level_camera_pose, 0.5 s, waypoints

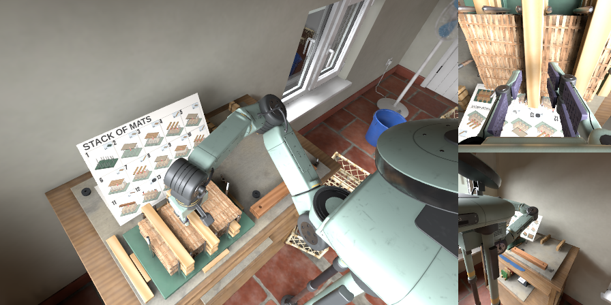R -33 716 382, 2 98 22, -73 16 -66, 40. Base. Camera 891, 8 76 65, 99 -11 0
R492679345502598522427516434040 B500500500

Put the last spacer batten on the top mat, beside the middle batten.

R473681313537593493431523431039
